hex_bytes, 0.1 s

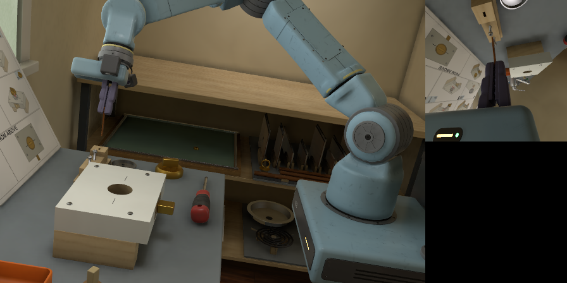R -167 280 918, -3 88 -47, 100 1 -5, 1. Camera 411, 5 33 94, 99 -16 0

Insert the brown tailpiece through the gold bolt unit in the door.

6DD863811800800800FFF
